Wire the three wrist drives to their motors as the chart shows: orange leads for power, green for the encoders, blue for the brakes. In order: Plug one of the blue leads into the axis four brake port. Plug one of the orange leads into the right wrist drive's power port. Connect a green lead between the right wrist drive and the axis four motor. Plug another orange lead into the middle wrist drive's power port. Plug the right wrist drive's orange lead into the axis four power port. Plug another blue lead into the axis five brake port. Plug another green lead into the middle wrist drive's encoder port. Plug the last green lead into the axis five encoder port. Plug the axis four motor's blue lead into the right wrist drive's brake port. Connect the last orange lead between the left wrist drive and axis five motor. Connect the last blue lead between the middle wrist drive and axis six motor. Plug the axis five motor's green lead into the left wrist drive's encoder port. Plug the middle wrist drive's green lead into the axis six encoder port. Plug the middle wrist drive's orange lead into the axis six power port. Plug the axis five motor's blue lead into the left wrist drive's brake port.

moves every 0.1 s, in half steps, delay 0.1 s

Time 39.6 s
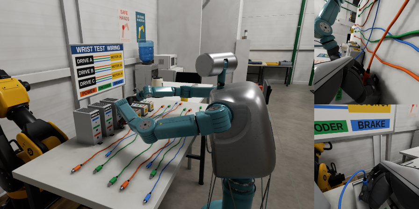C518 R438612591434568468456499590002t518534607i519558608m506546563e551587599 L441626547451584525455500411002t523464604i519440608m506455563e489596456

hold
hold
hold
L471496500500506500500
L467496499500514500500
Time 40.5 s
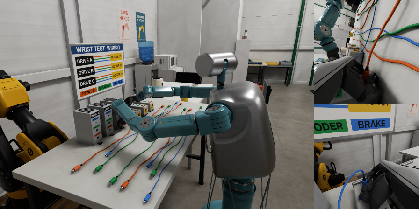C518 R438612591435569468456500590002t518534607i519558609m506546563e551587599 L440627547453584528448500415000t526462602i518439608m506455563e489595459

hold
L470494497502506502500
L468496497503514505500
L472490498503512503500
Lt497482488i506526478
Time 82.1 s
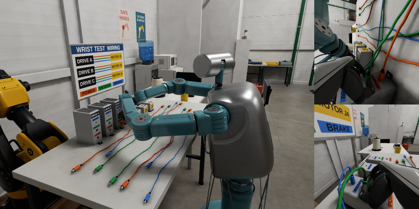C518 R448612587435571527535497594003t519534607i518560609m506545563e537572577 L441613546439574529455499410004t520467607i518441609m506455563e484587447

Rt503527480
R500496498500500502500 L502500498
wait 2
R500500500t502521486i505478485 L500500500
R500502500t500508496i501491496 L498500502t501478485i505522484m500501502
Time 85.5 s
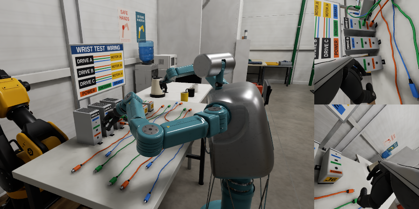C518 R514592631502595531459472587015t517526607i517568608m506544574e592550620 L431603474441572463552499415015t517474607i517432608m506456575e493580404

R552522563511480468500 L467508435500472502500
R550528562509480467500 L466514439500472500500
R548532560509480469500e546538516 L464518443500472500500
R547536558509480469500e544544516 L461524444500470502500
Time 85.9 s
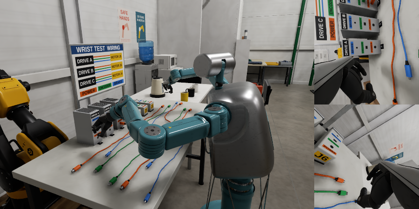C518 R525598644518590540440478577015t517526607i517568608m506544574e603556623 L424605460450572452568499427015t517474607i517432608m506456575e495581402

R545542555509480467500e540542513 L459528446500470502500
R545546555511480468500 L458530450500472502500
R543550555511480470500 L456534451500472502500
R545554555509480469500e538540506 L456536451500472502500
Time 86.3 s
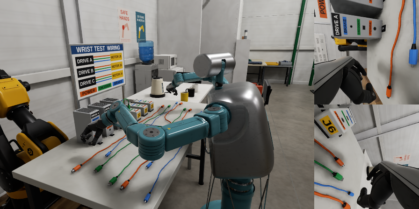C518 R535607656531581550426488566015t517526607i517568608m506544574e611564626 L416612449460571442582500443015t517474607i517432608m506456575e494583403

R548558560508482471500e540548505 L452536448500476502500e493508515
R552560563508484475500e543546501 L452536448498480500500
R545550555506490483500 L461528456500486500500
R534540540504494491500 L472524469
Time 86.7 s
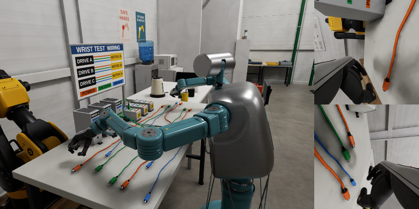C518 R545618668539572557418499557015t517526607i517568608m506544574e619573626 L407619439470571436590499456015t517474607i517432608m506456575e493585406

R518520520 L483512484500498502500
R507506506
R500500500500500500500 L500500500
hold
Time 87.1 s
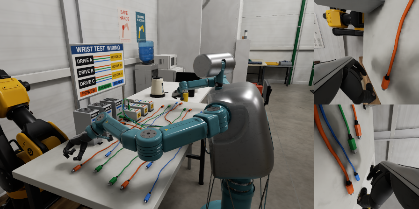C518 R548621671540571558417500556015t517526607i517568608m506544574e621574626 L405620436470570436590500457015t517474607i517432608m506456575e493586406

hold
B496499499
B489498498
B483498497
B486498497
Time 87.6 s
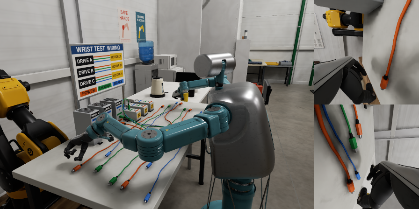C518 R551621671540571558418500557015t517526607i517568608m506544574e625574625 L407621437470570436590500457015t517474607i517432608m506456575e496586406

hold
hold
hold
hold
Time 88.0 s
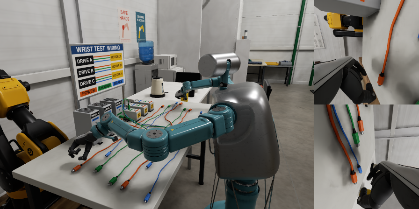C518 R554621670540571558418500557015t517526607i517568608m506544574e627574624 L410621437469570436590500456015t517474607i517432608m506456575e497586406

hold
hold
R507506514 L502518492
R514512528 L503536484500498500500
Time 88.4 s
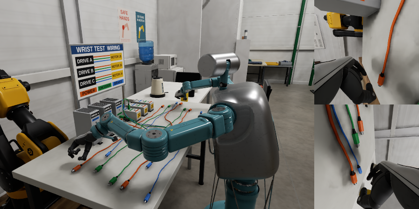C518 R554621670540571558418500557015t517526607i517568608m506544574e627574624 L410621437469570436590500456015t517474607i517432608m506456575e498586405

R520518537 L502548484
R518524537 L500546492
R513538523 L500536498
R503548505 L500520500
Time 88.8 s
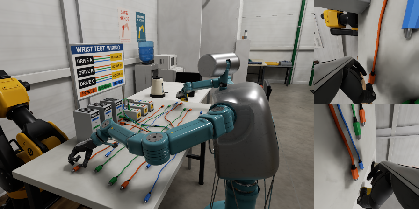C518 R558625678540571558418500557015t517526607i517568608m506544574e629576624 L410630434470570436590500457015t517474607i517432608m506456575e498590405

R487536483 L500508500
R475516466
R472504461500500498500
R477500466
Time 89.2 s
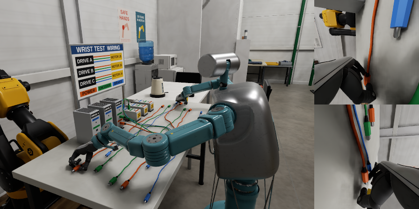C518 R555631673540571558418500557015t517526607i517568608m506544574e625576625 L410632434470570436590500457015t517474607i517432608m506456575e499590405

R485500476
R491500486
hold
hold
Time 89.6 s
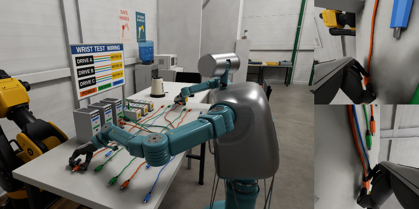C518 R552631669541570558418500557015t517526607i517568608m506544574e623575625 L410632434470570436590500457015t517474607i517432608m506456575e499590405

hold
hold
hold
Rt500505500i500495500 Lt501496500i501505500
hold
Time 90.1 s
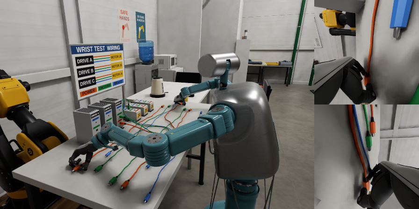C518 R552631669541570558418500557014t517526607i517568608m506544574e623575625 L410632434470570436590500457015t517474607i517432608m506456575e498590405

R500498500i501495500 Li501505500
Ri501495500 Lt500498500i500505500
Ri501495500 Lt500498500i500505500
Rt500502500i500495500 Lt500498500i500505500
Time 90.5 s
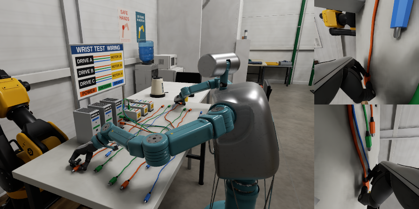C518 R552631669541570558418500557006t517531607i518561608m506544574e623575625 L410631434470570436590500457007t518470607i518438608m507456575e498590405

Rt500501498i500497498 Lt500499498i501503498m500500499
Rt501509495i501492495m500500498 Lt501492495i502508495m500500497
Rt502515492i503486491m500500497 Lt502485492i503514491
Rt502517491i503485490m500500497 Lt502483492i503515491m500500497
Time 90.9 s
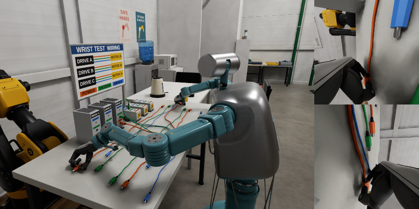C518 R552631669541570558418500557005t517531606i518560608m507544573e623575625 L410632434470570436590500457006t518469606i519440607m507456573e498590405

Rt502519490i504482489m500500497 Lt502482491i503518490m500500497
Rm500500497 Lt501482490m500500497
Rm500500497 Lm500500497
Rm500500497 Lm500500497
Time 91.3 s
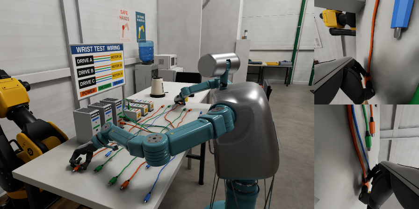C518 R552631669541570558418500557005t517532607i518560608m507544569e623575625 L410631434470570436590500457005t518469607i518440608m507456569e499590405

hold
Rm500500497 Lm500500497
hold
Li504518488m500500497
Rm500501498
hold
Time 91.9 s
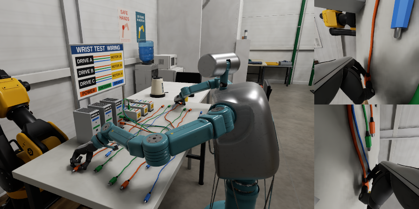C518 R552631669541570558418500557005t517532607i518560608m507544565e623575625 L410631434470570436590500457005t518468607i518440608m507456564e498590405

R500490500500500502500 L498492500m500499499
R500466500497502503500 L500474500500504500500
R491444484492504510500 L507452506502512500500
R479432456486506517500 L518438518502520498500
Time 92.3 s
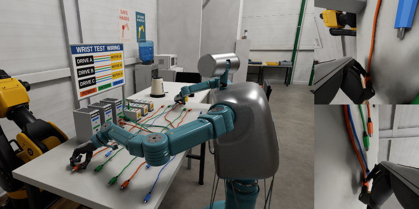C518 R552627669540572557418500558005t517532607i518560608m507545563e624574625 L410628434468570436589500455006t518468607i518440608m507455563e499588403

R464434431481506522500 L528440531500528498500
R457444417478508526500 L536450541500532498500
R454452412476508525500 L541460544500532498500
R455456410476508525500 L544462549500532498500e513480478
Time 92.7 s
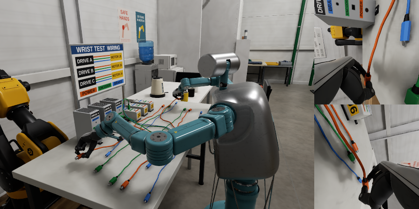C518 R544615653529585544422494562005t517532607i518560608m507545563e622571625 L416617441457571445579499438006t518468607i518440608m507455563e502585397

R453456409478508526500 L546464551500532498500
R455458410477508528500e467472499 L546464549501532496500
R455456410475508527500e468468497 L544464549501532496500e506488491
R455456408476508525500e464468496 L545462547500532498500e506490491
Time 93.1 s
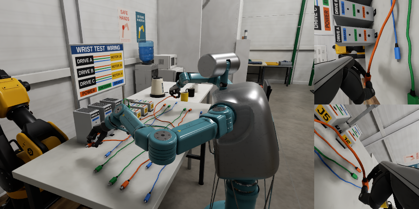C518 R534606634513595528427490568005t517532607i518560608m507545563e615565625 L425609452446572456562498422006t518468607i518440608m507455563e504581394

R455460410476508525500e460474495 L544470551500532498500e504492493
R455458410478508526500e461474493 L542472552502532498500
R455458410477508528500e459474491 L541480554501532496500
R451462409475508527500e457476490 L538486558501532496500
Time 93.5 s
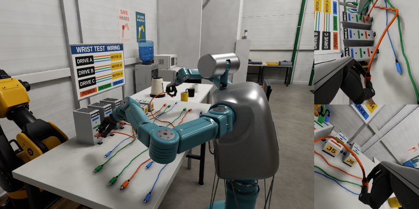C518 R524597614496599512433489574005t518532607i518560608m507545563e607560623 L434603463438573470542498409006t518468607i518440608m507455563e505579394

R444470412475508527500e448478486 L535498561500532498500
R439480415476508525500e442478483 L533504565502532498500
R435488416478508526500 L533512565503532497500
R430496417477508528500 L530514566500532498500
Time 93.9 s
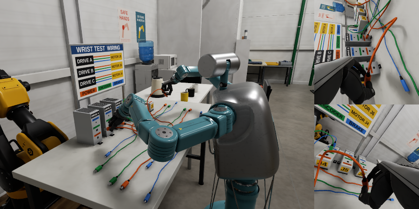C518 R511591595478597496440490579005t517532607i518560608m507545563e595555620 L441602477434574485520498402006t518468607i518440608m507455563e503579396

R428502418477508528500 L530516568500534498500
R426502420477508528500 L528516568500534498500
R426500420477508528500e433502471 L524518567500532498500
R425502422475508527500e436502467 L516520565500532498500
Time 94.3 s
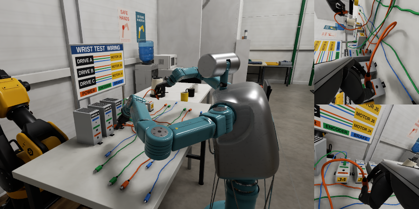C518 R496591577459589482446492584005t517532607i518560608m507545563e580556614 L447605492434575501497498400006t518468607i518440608m507455563e499581402

R426510438475508529500 L506520563502532498500
R424520465475508529500 L497520561502532498500
R432534503477508528500 L482524562500532498500
R442546547480506524500 L463528564500530498500
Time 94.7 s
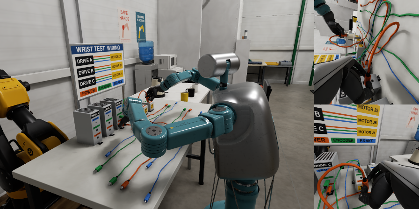C518 R479593566441576471453497588005t517532607i518560608m507545563e570562610 L448610505437576517474499404006t518468607i518440608m507455563e495584411

R462548569485506519500 L458528558500524498500
R483538568491504512500e529536525 L463522545500514500500
R498524547e525518518 L475514527500506500500
Re514506509 L489506512
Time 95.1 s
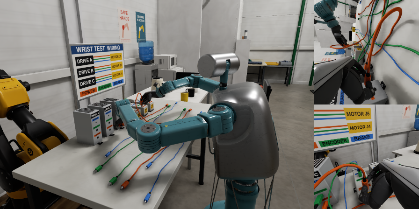C518 R472601578432565467456500590005t518532607i518559608m507545563e575570615 L440615517441577526460500408006t518468607i518440608m507455563e491587423

R503504507500500502500
L500500498502500502500
hold
hold
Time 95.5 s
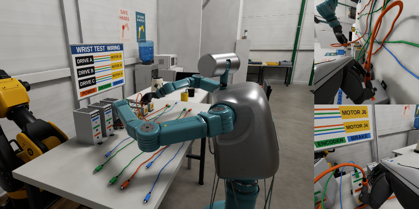C518 R472602580432565466456500590005t518532607i518559608m507545563e576571615 L440616518441576526459500409006t518468607i518440608m507455563e491587423

L500500500
hold
R494500501500500498500 L498506502
R481502502 L495518503501502504500
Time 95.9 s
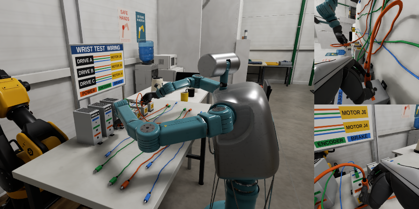C518 R472602580432565466456500590005t518532607i518559608m507545563e575571615 L440616518441576526459500409006t518468607i518440608m507455563e491587423

R468504505502500498500 L491534504504502509500
R459506507503500497500 L487546505506502512500
R455506508503500495500 L480540506504504509500
R453508508e466496476 L477524509e498508516
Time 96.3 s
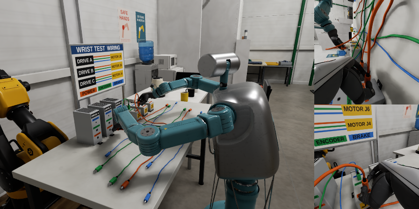C518 R464603581434567467456500590005t518532607i518559608m507545563e570571611 L437624519436571530457500409006t518468607i518440608m507455563e492592423

R461514508 L479510510502500502500
R478520505 L484502509
R493522503 L488500506
R498518500 L491500504
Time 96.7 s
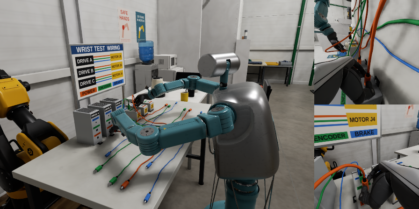C518 R459607582434568468456500590005t517532607i518559608m507545563e566572609 L433625520436570530457500410006t519469607i518441608m507455563e491592426

R500514500 L491500504
R500512500500500498500
R500508500
hold
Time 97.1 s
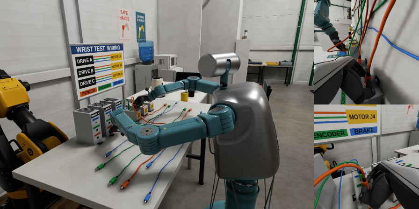C518 R459609582434568468456500590005t518532607i518559608m507545563e566573609 L432625521436570530457500410006t520469607i518441608m507455563e491593427

hold
hold
hold
hold
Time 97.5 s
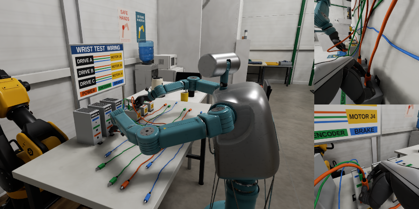C518 R459609582434568468456500590005t518532607i518559608m507545563e566573609 L432625521436570530457500410006t520469607i518441608m507455563e491593427

R500516500502500500500t503526482i506476482 L487500503500502500500t500474483i505524483
R500524500503500503500t503528480i506474480 L479498503498504500500t501472480i506525480
R500530500t503529479i506473479 L477498503498504500500t501471479i506527479
R500532500502500500500 L474498505500504500500
